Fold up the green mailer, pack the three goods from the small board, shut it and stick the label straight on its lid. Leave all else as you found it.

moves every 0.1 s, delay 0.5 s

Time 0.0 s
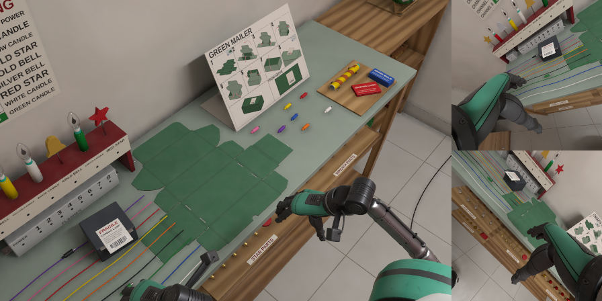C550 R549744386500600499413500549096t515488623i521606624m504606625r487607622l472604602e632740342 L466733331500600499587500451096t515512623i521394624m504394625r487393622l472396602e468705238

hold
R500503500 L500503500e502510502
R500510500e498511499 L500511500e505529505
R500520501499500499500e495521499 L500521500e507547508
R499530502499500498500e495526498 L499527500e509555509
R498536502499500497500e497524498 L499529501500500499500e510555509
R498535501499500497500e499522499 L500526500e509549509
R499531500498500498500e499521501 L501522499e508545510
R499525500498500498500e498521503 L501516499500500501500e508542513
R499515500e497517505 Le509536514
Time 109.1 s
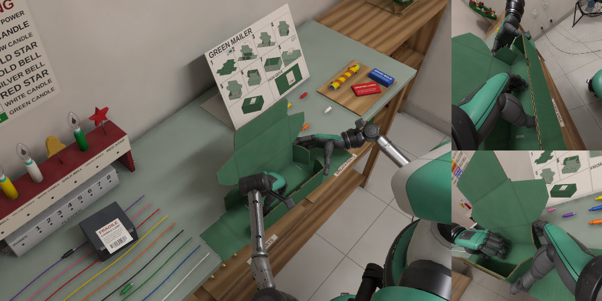C550 R565774463437541433427501569096t515474615i521621614m504618618r488616617l471613596e668770416 L539784433500600500443500418075t515499625i521408625m504410625r488407622l472406608e529742332

Rt500499499i500501500m500501500
R499501500500499500500t500499499 L503503499
L506503498498499500500m500494501
R500501499500499499500t500499500 L508503497
R500500499500499499500 L508503496498499500500
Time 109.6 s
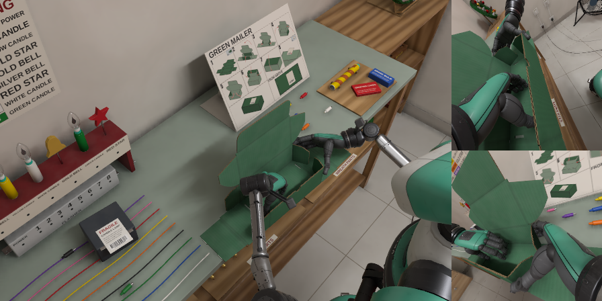C550 R565774463438541433427501569096t515476616i521620615m504616619r488615617l472612597e668770417 L539785433499600501443500418075t515499625i521408625m504409625r488407622l472406608e529742332

R500500499500498500500i500499500 L508504496499499500500m501496501
L508504497499498500500
Lm502498501
R500500499500499500500 L503503498
Rt500500499 Lm502499501
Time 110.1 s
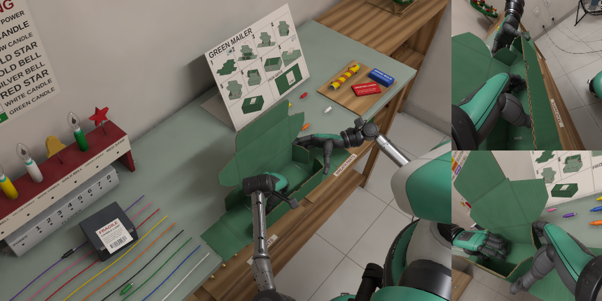C550 R565774463439541433426501568096t515474615i521621615m504617619r488615617l472611598e668770417 L541785432499600500444500417077t515499625i521408625m503406625r488407622l472406608e529743331

hold
Lm502501500
hold
Lm502502500
Rt501500500i501500500 L500505499
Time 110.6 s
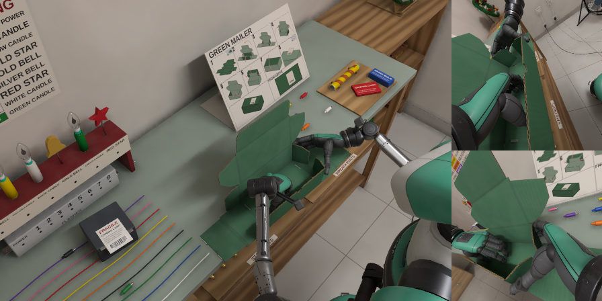C550 R566774463440541431425501566096t515474615i520621614m504617618r488615617l472611598e667770418 L543785432500600501446501416077t515499625i521408625m503405626r488407622l472406608e529744330

Rt500499500i500501500 L499507500m501503501
R499500499500502500500t500498499i500501499m500501499r500501499l500501499 L498508500
R499500497499503500500t499498499i500502498m500502498r500502498l500502498
R498501496499504500500t501497498i500502497m500503497r500503498l500503497 Lt499498500m500502501
R498501496499505501500t500495497i500505496m500506496r500505497l500504496 Lt499497500
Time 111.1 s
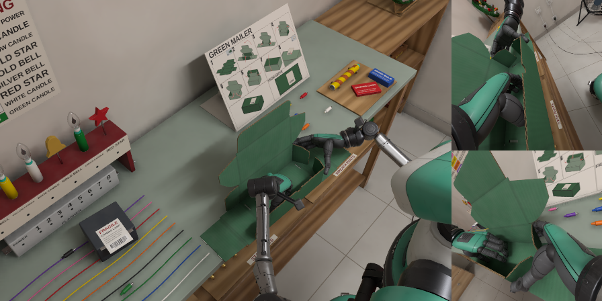C550 R566774463440541431425501566096t515477616i521621614m504617618r488615617l472611598e667770418 L543785432500600501446500416078t515499625i521408625m505405625r488407622l472406608e529744330

R498501496500505501500t502492493i500507494m500509493r500509493l500508493 Lm499503501
R498500497500505500500t501491491i500505496m500507495l498511489 Lt499496500
R498500498499504500500t502496494r500508494
R498500499499502500500i501500500r500504497l499505495
Rt503500501l499504495 Lt499495500
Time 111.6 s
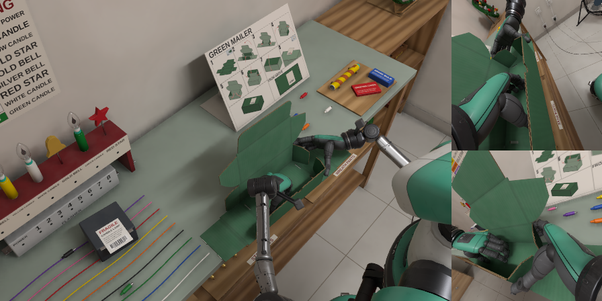C550 R565774462437540433428501569096t514475615i520624612m504620616r488618615l473611598e668770416 L543785432500600501446501416078t516501624i521408625m505407625r488407622l472406608e530744330

Rt502504504i500497502m500498501r500496503l500500501 Lm499503502
Rt502509508i500494504m500496502
Rt502513509i500492505m500495502 Lm498504502
R498501499t502509506i500494503m500497501 L498508498t499496501
R497501498t502504503i500498502m500499501r500498502l500499501
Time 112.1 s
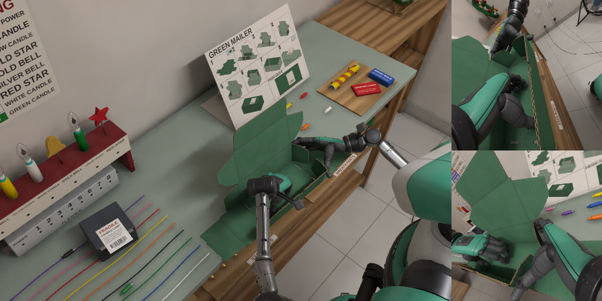C550 R565774461433539437432501573096t513464606i521630607m504628610r488628607l471620589e669771412 L543785432500600501446501416078t516500624i521408625m505407625r488407622l472406608e530744330

R496502497t502499500i500501500r500498502 Lm499502501
R496502496
Ri500499500 Lt500497500
hold
Ri500499501 Lt501498500m499501501
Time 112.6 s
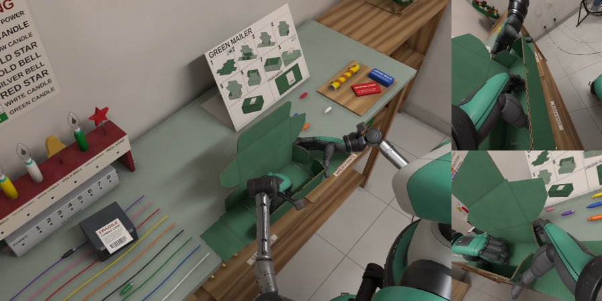C550 R565774461433539437431501573096t513471611i521624610m504623612r488624610l471619590e669771412 L543785432500600502445501416075t514498624i521408625m504408626r488407622l472406608e530744330

hold
hold
L498507498m500501501
L498501498t501504501i500495500m500495501r500494500l500495498
L497493498t501508501i500493500m500492501r500493500l500494497e496492502
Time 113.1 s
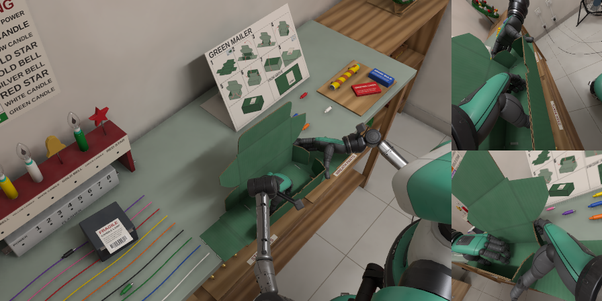C550 R565774460433539436431501573096t513468610i521626610m504624613r488622612l471618591e669771412 L543785432500600501445501416075t514498624i521408625m504408625r488407622l472406608e530744330

Rt501503502i500498502m500499501r500498501l500499502 L497482500t501508500m500490501e494488504
L497473502m500494499
Rt499502501i500497501 L499480502m500499499
Ri501497502r500499501l500499501 L500491501
Rt499501501m500499501
Lm500501500
Rt500502501i500499500
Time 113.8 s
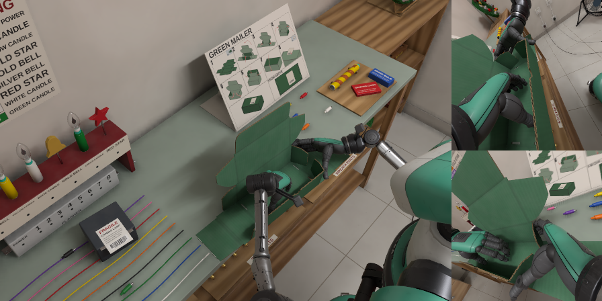C550 R564774460433539437431502573096t514469611i521626611m504623613r488621613l471618591e669771411 L542780432500600500446500416090t515506625i521401625m504400626r487401622l473403606e528741331

Rt501502502i500499501r500499501l500499500
hold
L501500499
Ri499498501m500499501l500501499
Rt500503502i499497502m500498502r500499501l499501499
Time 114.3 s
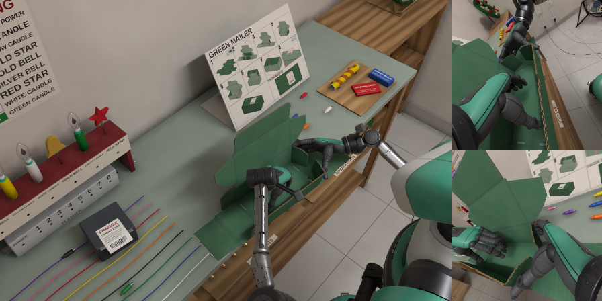C550 R564774460433539437432502573096t513470612i522623612m504622615r488620614l471616593e669771411 L542777432500600499446499416090t515506625i521401625m504400625r488400622l473403606e527739332

Rt500503502i500496502m500497502r500498501 L500500499
Rt500503502i500496503r500497501l499500500
Rt500504502i500495503m500497502r500497501
Rt500505503i500495503m500497502l500501499
Rt500505502m500497502r500498502l500501500
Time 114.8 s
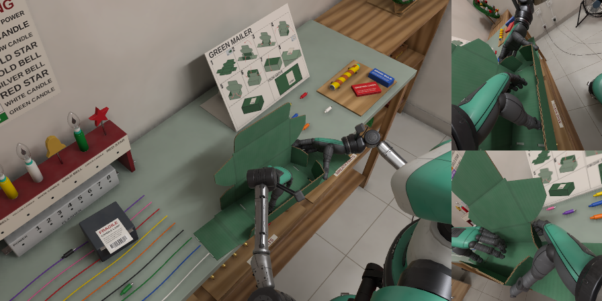C550 R564774460433539437432501573096t514472613i522623613m504621615r488619615l472613596e669771411 L542777432499600499446499416090t515506625i521401625m504400625r487400622l473403606e527739331

Rt499504502m501496502
Rt500503501i499499501r499498502l499500500
Rr499498501l500499501
Rr500498501l500498501
Rr500498501l500498501
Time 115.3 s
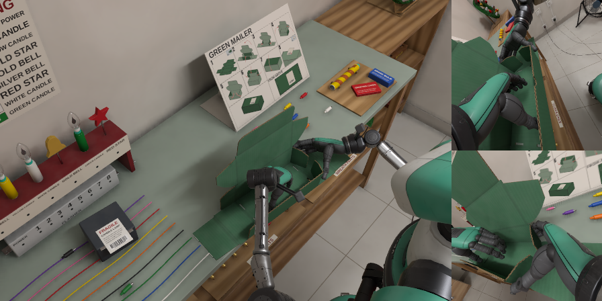C550 R564774460433539437432501573096t514475616i522619616m504618618r488615616l472610598e669771411 L542777432499600499446499416090t515506625i521401625m504400625r488400622l473403606e527740331

Rt500499500
Rm499499501 L499493500
L495473499
L490457495500498500500
L480459485502493498500
L472472474504488497500
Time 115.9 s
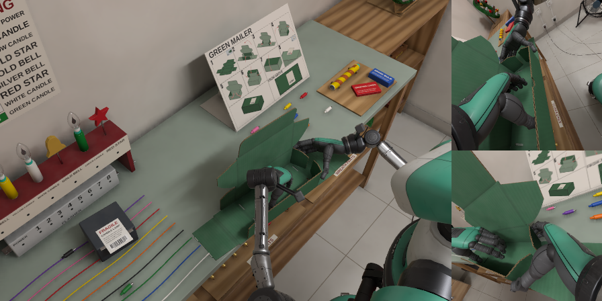C550 R564774460433539437432501573096t515478617i521618617m505616619r487613618l472609599e669771411 L542777432500600499446499416090t515506625i521401625m504400625r488400622l473403606e527740331

L466486467506484496500
L466494466506483495500
L469500469505482493500
L473501474505483492500
L476503480504484490500e501505468
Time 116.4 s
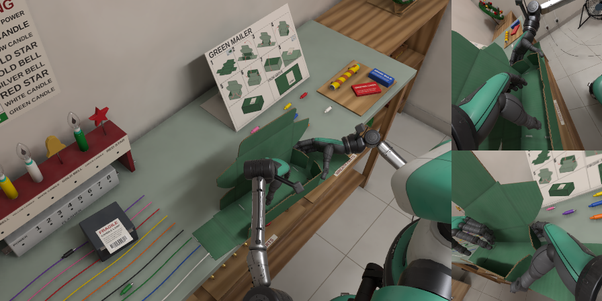C550 R564774460433539437432501573096t515476617i521617617m504616620r487612619l472609599e669771411 L538764430500600500449500414090t515506625i521401625m504400625r488400622l473403606e524735330

L479504484503484488500
L481504488502484487500
L483505490502485487500
L484506492502486487500
L485506493502486486500
